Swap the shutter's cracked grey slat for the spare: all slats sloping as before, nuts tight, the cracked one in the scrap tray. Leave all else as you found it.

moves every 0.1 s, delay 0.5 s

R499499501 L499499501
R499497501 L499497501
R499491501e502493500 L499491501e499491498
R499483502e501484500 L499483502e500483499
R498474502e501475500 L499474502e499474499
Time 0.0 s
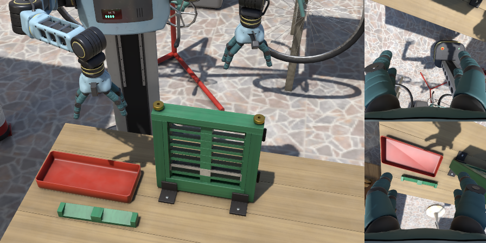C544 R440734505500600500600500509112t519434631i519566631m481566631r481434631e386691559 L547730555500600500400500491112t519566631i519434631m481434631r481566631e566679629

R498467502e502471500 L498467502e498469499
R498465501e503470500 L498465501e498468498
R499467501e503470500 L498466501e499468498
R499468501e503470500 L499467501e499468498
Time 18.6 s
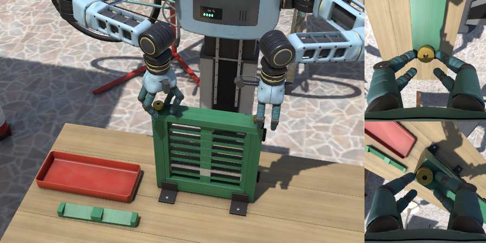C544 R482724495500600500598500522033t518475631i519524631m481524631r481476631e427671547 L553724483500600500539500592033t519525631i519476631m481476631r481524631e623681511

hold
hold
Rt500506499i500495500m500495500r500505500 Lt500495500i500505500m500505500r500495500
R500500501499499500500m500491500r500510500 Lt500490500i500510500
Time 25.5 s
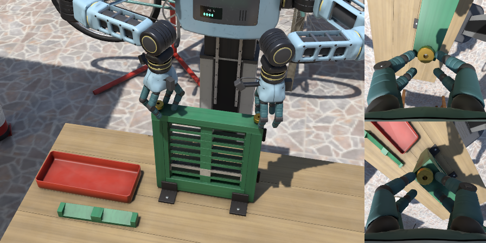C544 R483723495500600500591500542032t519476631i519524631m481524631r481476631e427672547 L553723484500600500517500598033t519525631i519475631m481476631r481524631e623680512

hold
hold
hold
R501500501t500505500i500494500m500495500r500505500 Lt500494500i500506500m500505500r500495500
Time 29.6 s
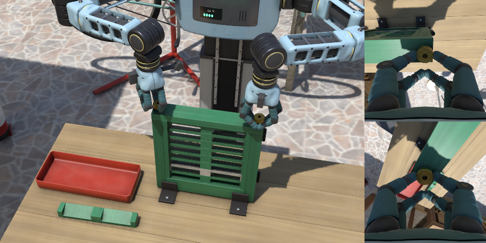C544 R477723497500600500541500409023t519480630i519519631m481505627r481494627e423678550 L547723480499600500598501481023t518519631i519480631m481494626r481505626e618677509

Rt500504499i500494498m500498499r500502499 Lt500496499i500506498m500502499r500498499
R500499502500503500500t500499500i500501500m500501500r500499500 L500499502500503499500t500501500i500499500m500499500r500501500
R499499503500512500500t500497500i500503500m500503500r500497500 L498499502500512499500t500503500i500497500m500497500r500503500
R499499505500525500500t500495500i500504500m500505500r500495500 L496499503500525499500t500505500i500495500m500495500r500505500e495497498
R499499509500544500500m500504500r500496500 L493499504500544500500t500505500i500495500m500489503r500512503e495497498
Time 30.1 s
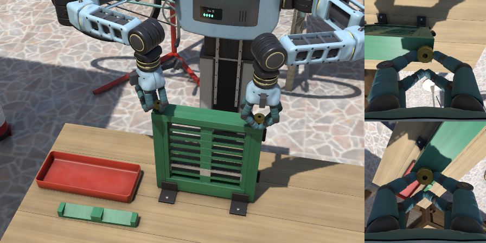C544 R477723497500600500543500410023t519480630i519519631m481505627r481494627e423678550 L547723480499600500599501484023t518519631i519480631m481494626r481505626e618677509

R500499512500561500500t500499500m500509502r500492502 L492499507500561500500t500503500i500498500m500488504r500513504
R501499513500572500500t500501500m500511503r500490503 L492499509500572500500t501500500m500489503r500512503
R503500513500578500500m500511503r500490503 L493499511500578500500t500499500i500501500m500493502r500508502
R506500512500580500500m500508502r500492502 L495500512500580500500m500495501
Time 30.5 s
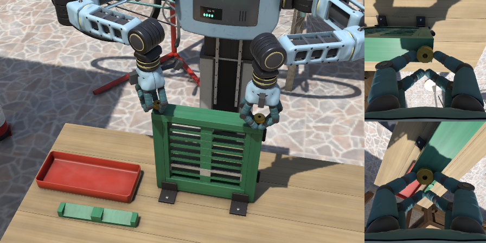C544 R477723497500600500534500406030t519477631i519523631m481508627r481491627e422678551 L547723480500600500596500474030t518523631i519477631m481491627r481508627e617677509

R508500511500581500500m500505501 L497500513500581500500
R511499509500581500500m500503501r500497501 L500500514500581500500
R512499507500581499500m500502501e504495496 L502499514500581501500r500501500
R513499504500581499500e506493494 L505499513500581501500
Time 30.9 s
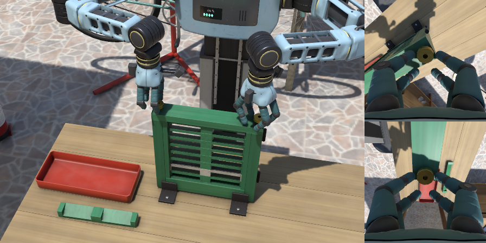C544 R477723501500600500466500406032t519476631i519524631m481519630r481481630e421677552 L544723482500600500557500418035t519525631i519474631m481479630r481522630e616677508

R513499501500582500500m500501500r500499500 L508500512500581500500
R513499498500582500500 L510500509500581500500
R512500496500581500500 L511500507500581500500e509501504
R510500494500581500500 L512499504500581500500e511500505
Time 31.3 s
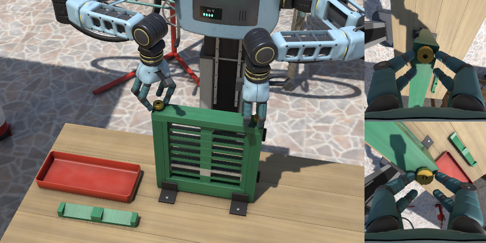C544 R480723503500600500406500465032t519476631i519524631m481523631r481476631e421677552 L544723486500600500474500403034t518525631i519475631m481476631r481524631e616678508

R508500492500581500500 L513499502500581500500
R506499490500581500500 L513499500500581500500
R504499489500581500500 L512499497500581500500
R501499488500581500500 L511500495500581500500
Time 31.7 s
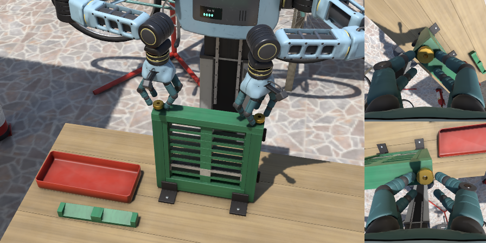C544 R484723503500600500413500550032t519476631i519524631m481524631r481476631e423675550 L546723489500600500409500458034t518525631i519475631m481476631r481524631e619679510

R498500489499582500500 L509500492500582500500
R495500490499582500500e503495498 L507500491500582500500
R493500491499581500500e501495500 L504499490500582500500
R491499493500581500500e500494501 L501499489500581500500
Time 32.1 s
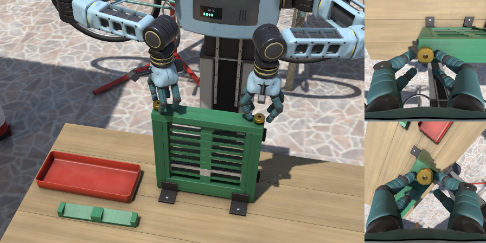C544 R486723500500600500482500598032t519476631i519524631m481524631r481475631e426674547 L550723489500600500409500542034t518525631i519475631m481476631r481524631e622680511

R489499495500581500500e499495502 L499499488500581500500
R488499497500581500500e497496504 L496500489499581500500
R487499499500577500500e496496505 L495500490499577500500
R491499501500557500500 L495500494500557500500
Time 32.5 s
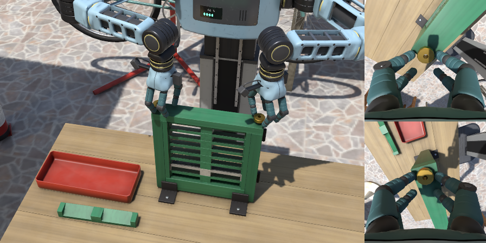C544 R485723496500600500564500576032t519476631i519524631m481524631r481475631e427673546 L553723486500600500474500597034t518525631i519475631m481476631r481524631e623681512

R494499502500534500500 L497499497500534500500
R498500502
hold
hold
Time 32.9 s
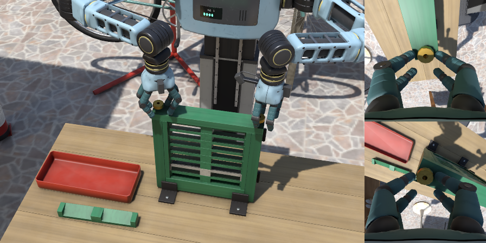C544 R481723494500600500600500501032t519476631i519524631m481524631r481475631e426671548 L552723482500600500557500582034t518525631i519475631m481476631r481524631e622681511

hold
Rt500505500i500495500m500494500r500506500 Lt500494500i500506500m500505500r500495500
R500499501500499500500t500510500m500490500r500510500 L500500502500499500500t500498500i500503500m500502500r500498500
R500499501500498500500t500504500i500495500m500495500r500505500 Lt500493498i500511497m500510497r500490497
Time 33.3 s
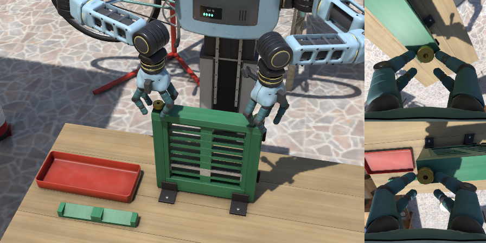C544 R480723495500600500596500472032t519476631i519524631m481524631r481475631e425671548 L551723481500600500578500562034t518525631i519475631m481476631r481524631e621681510

R501499501500497500500t500498500i500500499m500495500r500505500 L500500502500498500500t500489496i500517494m500517494r500483494
R502500501500495500500t500504499i500493498m500496499r500504499 L501499502500495500500t500485495i500522491m500521492r500479492
R503500501500488500500t500511497i500485495m500488495r500513495 L502499503500488500500m500515494r500485494
R505500501500468500500t500517494i500478491m500481491r500519491 L503499506500468500500t500485495i500523491m500509496r500491496
R509499502500447500500t500517494i500477491m500483492r500517492e503504496 L505499509500446500500m500507497r500493497e506497503
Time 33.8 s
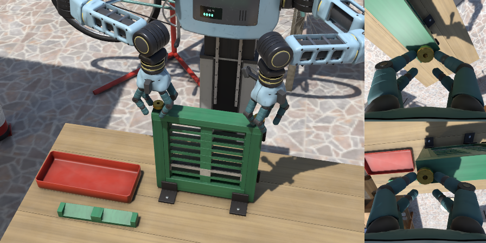C544 R480723495500600500596500472026t519480631i519522632m481518631r481481631e425671548 L551723481500600500578500562028t518522631i519478631m481479631r481522631e621681510

R512499503500430500500t499517494i500476491e505503494 L505499511500430500500e506496505
R512499506500422500500 L504499513500421500500
R511499509500418500500 L501499514500418500500
R510499511500417500500t500516494 L498499514500417500500
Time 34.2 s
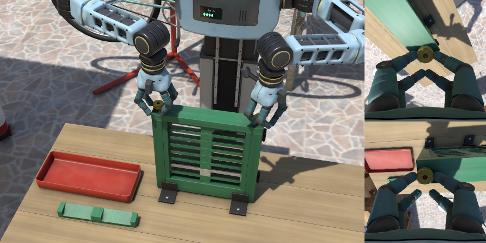C544 R480723494500600500599500485024t519480631i519521631m481507627r481493627e426671548 L552723482500600500570500572024t518520630i519480630m481494626r481506625e621681511

R508499512500417500500 L495499514500417500500
R505499514500417500500 L493499512500417500500
R502499515500417500500 L490499510500417500500e494496497
R499499515500417500500 L489499508500417500500
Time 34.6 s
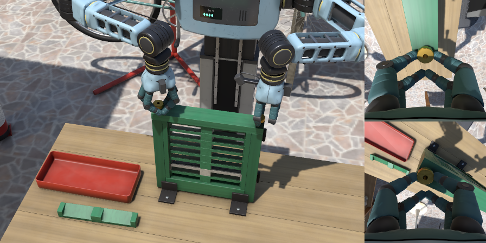C544 R484723495500600500587500549023t518481631i519520631m481506626r481494627e427672547 L553723484500600500510500599024t518520630i519480630m481494626r481506626e623680512

R496499514500417500500e494502506 L487499505500416500500
R493499513500417500500e492502508 L487499503500416500500
R491499511500417500500e492503508 L487499500500416500500
R489499509500417500500e492505508 L488499497500417500500
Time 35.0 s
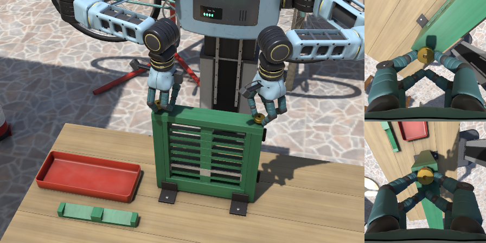C544 R486723498500600500516500599023t519481631i519520631m481506626r481494627e426674547 L552723488500600500429500571024t518520630i519480631m481494626r481506626e623680512

R488499506500417500500e493503508 L489499494500417500500
R487499503500417500500 L491499492500417500500
R487499500500417500500 L493499490500417500500
R487499498500417500500 L496499489500417500500
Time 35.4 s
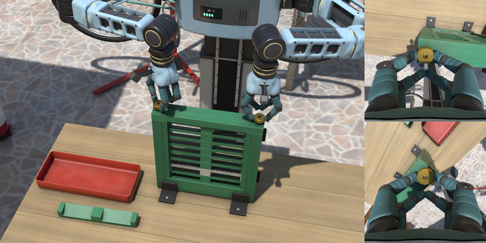C544 R485723502500600500433500575023t519481631i519520631m481506626r481494627e424675549 L548723490500600500401500489024t518520630i519480631m481494626r481506626e620679510

R488499495500417500500 L499499488500417500500
R490499492500417500500 L502499488500416500500
R493499490500417500500e502502497 L505499489500416500500e499494500
R495499489499417500500e503501496 L507499490500417500500e502495501
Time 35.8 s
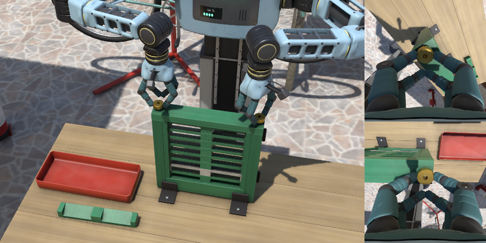C544 R481723504500600500400500495023t519481631i519520631m481506626r481494627e422676552 L544723487500600501446500416023t518520630i519480631m481494626r481506626e617678509

R498499488499417500500e505499494 L509499492500417500500
R500499489499421500500 L511499494500421500500
R502499492500441500500 L509499497500441500500
R501499496500465500500
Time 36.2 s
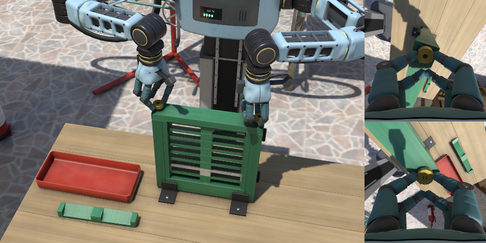C544 R478723502500600500441500419023t519480631i519520631m481506626r481494627e421678552 L544723483500600500532501405023t518520630i519480631m481494626r481506626e616678508

R501499499
hold
L500499501
hold
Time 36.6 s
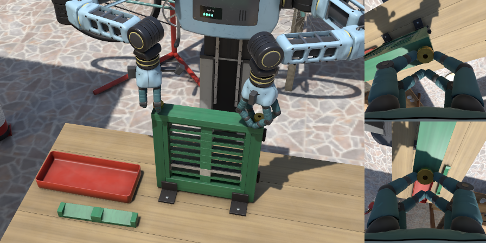C544 R477723498500600500524500403023t519481631i519520631m481506626r481494627e422678551 L547723481500600500593500464023t518520630i519480631m481494626r481506626e618677509

Rt500513496i499482494m500493497r500508497 Lt500489497i499518494m500505498r500495498
Rt500504499i500494498m500497499r500503499 Lt500496499i500506498m500502499r500498499
R500499501500503500500t500499500i500501500m500501500r500499500 L500499501500502500500t500501500i500499500m500499500r500501500
R500500503500512500500t500497500i500503500m500503500r500497500 L498499501500512499500t500503500i500497500m500497500r500503500
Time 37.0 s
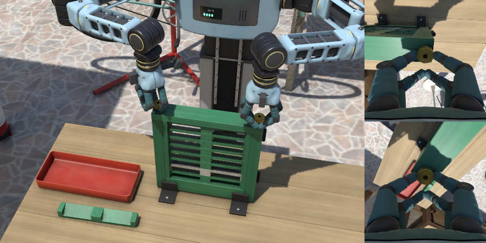C544 R477723497500600500543500410023t519481631i519520631m481506626r481494627e423678550 L547723480500600500599500483023t518520630i519480631m481494626r481506626e618677509

R499500505500525500500t500495500i500505500m500505500r500495500 L496499502500525499500t500504500i500496500m500496500r500504500
R499500508500543500500t500495500m500512502r500488502 L494499504500544500500m500497500r500503500
R499500510500558500500t500497500i500501500m500513503r500487503 L492499507500560500500t500501500i500499500m500493502r500507502
R501499512500569500500t500501500m500511503r500489503 L492500509500571500500t500499500m500490503r500510503
R503499513500574500500t500501500m500507502r500493502 L493500511500577500500t500499500m500489504r500511504
R506499512500576500500t500501500m500504501r500495501e499496502 L495500513500579500500m500491503r500509503e498499499
